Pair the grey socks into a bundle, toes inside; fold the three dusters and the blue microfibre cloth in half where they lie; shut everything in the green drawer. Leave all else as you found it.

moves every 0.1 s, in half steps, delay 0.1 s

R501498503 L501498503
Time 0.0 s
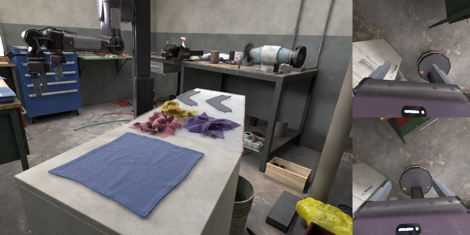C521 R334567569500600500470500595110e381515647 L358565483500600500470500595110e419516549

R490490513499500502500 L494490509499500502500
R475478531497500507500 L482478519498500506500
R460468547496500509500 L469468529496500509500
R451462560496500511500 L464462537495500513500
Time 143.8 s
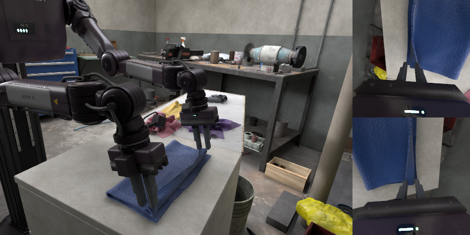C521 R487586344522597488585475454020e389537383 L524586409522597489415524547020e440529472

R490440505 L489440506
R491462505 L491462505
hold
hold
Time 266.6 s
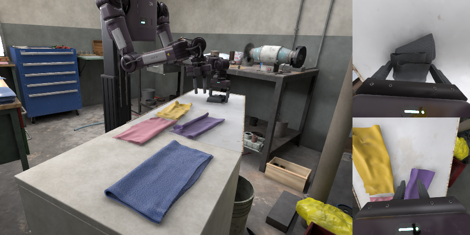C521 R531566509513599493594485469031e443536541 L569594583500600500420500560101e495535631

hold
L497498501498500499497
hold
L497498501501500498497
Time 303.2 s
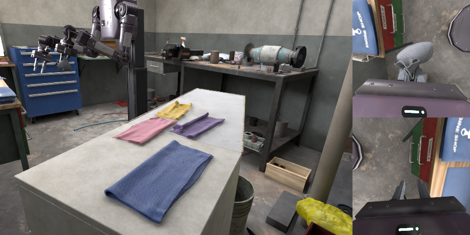C521 R268569628478592467440461430034e331537716 L330554588476595480575532558016e409540647

R489508457472500511500 L494460500488498515500
R489508457472500511500 L496460500490498515500
R489508457474502511500 L496460500490496515500
R489508457474502511500 L494460500488496515500
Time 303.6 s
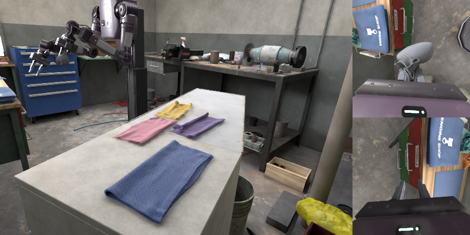C521 R265571618470582450444443440034e327537721 L329545588466590471569544557016e412540646

R489510457474500511500 L496460500489496513500
R490508455471500512500 L496462500490496513500
R490506460474500511500 L496464500490498513500
R494502476484500507500 L497476501
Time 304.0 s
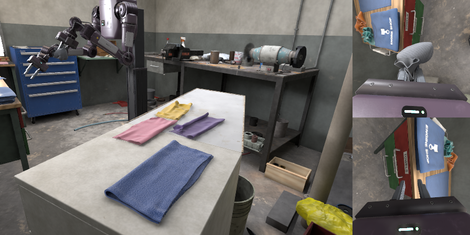C521 R262574608464568436449428453034e325537724 L327537588458583463563556555016e416541642

L500490500499500504500
hold
hold
hold
L501500503
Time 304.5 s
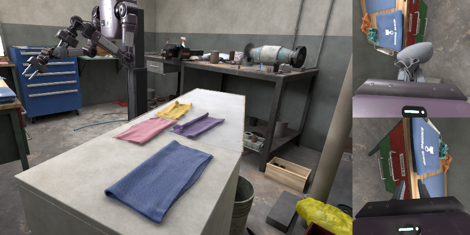C521 R262574606462564433450425456034e325537723 L327535588456581462561558554016e417541641

R499500502
hold
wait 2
R502500501
R502506501e502508494 L502504501e500506494
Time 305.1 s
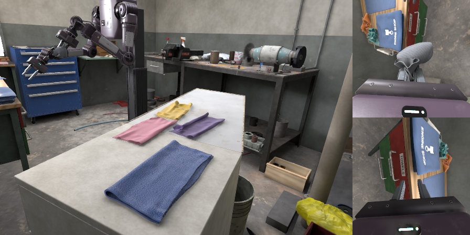C521 R261574606462564433450425456034e325536723 L327535588456581462561558554016e417541641

R502514501e502516494 L502514501e500516494
R501522503e500524496 L501522503e498524495
R501528503e499530497 L501528503e497530497
R501534503e499536497 L501536503e497536497
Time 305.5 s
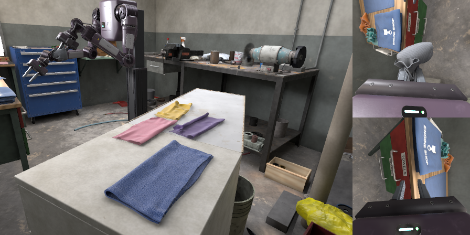C521 R261578606462564433450425456034e325540723 L327539588456582462561558554016e417544641

R502540501e497538497 L502542501e499540497
R502548501e497540497 L502548501e504540495
R499548502e499540497 L501548503e504540495
R501542503e499540497 L501542503e499540497
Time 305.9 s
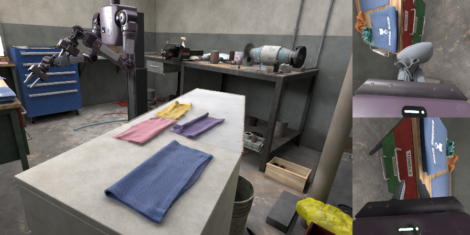C521 R261588606462564433450425456034e325548723 L327549588456581462561558554016e418552640

R502538501e499540497 L501538503e494540498
R502538501e499540497 L502538501e494540498
R502538501e499540497 L502540501e497540497
R502538501e499540497 L501540503e497540497
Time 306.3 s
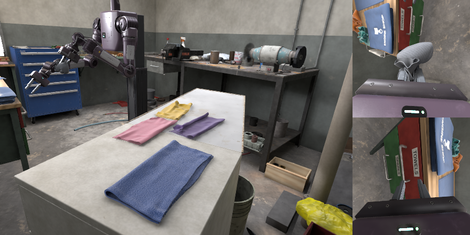C521 R261598606462564433450425456034e325558723 L327558588456581462561558554016e419561640

R501540503e499540497 L503540503e497540497
R501538503e499540497 L502538501e496540499
R501540503e499540497 L502540501e497540497
R500540500e497540497 L501540503e495540496
